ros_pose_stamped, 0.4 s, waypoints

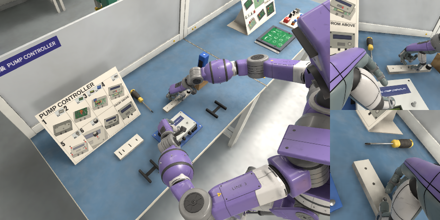R 638 -91 15, -3 -1 -100, 90 42 -4, 8, tips 17 30 106, 18 64 108, 7 43 74, -10 40 66. L 517 103 107, -12 -70 -70, -99 17 0, 13, tips 15 -27 124, 15 -67 125, 6 -43 75, -10 -40 66. Base. Camera 214 596 1006, 35 -48 -80, -82 -57 -2
right_pose: {position: {x: 0.6380, y: -0.0909, z: 0.0146}, orientation: {x: -0.536, y: -0.844, z: 0.015, w: 0.010}}
right_gripper: {position: 0.0083}
right_thumb: {thumb_x: 0.0173, thumb_y: 0.0303, thumb_z: 0.1063}
right_index: {index_x: 0.0179, index_y: 0.0639, index_z: 0.1075}
right_middle: {middle_x: 0.0066, middle_y: 0.0432, middle_z: 0.0738}
right_ring: {ring_x: -0.0097, ring_y: 0.0404, ring_z: 0.0659}
left_pose: {position: {x: 0.5165, y: 0.1032, z: 0.1071}, orientation: {x: 0.594, y: -0.706, z: 0.249, w: 0.294}}
left_gripper: {position: 0.0128}
left_thumb: {thumb_x: 0.0150, thumb_y: -0.0272, thumb_z: 0.1242}
left_index: {index_x: 0.0153, index_y: -0.0666, index_z: 0.1252}
left_middle: {middle_x: 0.0063, middle_y: -0.0434, middle_z: 0.0745}
left_ring: {ring_x: -0.0100, ring_y: -0.0403, ring_z: 0.0663}
base: {forward: 0.0000, left: 0.0000, turn_left: 0.000}

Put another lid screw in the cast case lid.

right_pose: {position: {x: 0.6381, y: -0.0909, z: 0.0146}, orientation: {x: -0.536, y: -0.844, z: 0.014, w: 0.009}}
right_gripper: {position: 0.0012}
right_thumb: {thumb_x: 0.0173, thumb_y: 0.0353, thumb_z: 0.1063}
right_index: {index_x: 0.0179, index_y: 0.0579, index_z: 0.1076}
right_middle: {middle_x: 0.0066, middle_y: 0.0434, middle_z: 0.0736}
right_ring: {ring_x: -0.0096, ring_y: 0.0404, ring_z: 0.0659}
left_gripper: {position: 0.0131}
left_thumb: {thumb_x: 0.0154, thumb_y: -0.0265, thumb_z: 0.1248}
left_index: {index_x: 0.0151, index_y: -0.0670, index_z: 0.1253}
left_middle: {middle_x: 0.0062, middle_y: -0.0434, middle_z: 0.0745}
left_ring: {ring_x: -0.0099, ring_y: -0.0403, ring_z: 0.0664}
base: {forward: 0.0001, left: -0.0002, turn_left: 0.000}
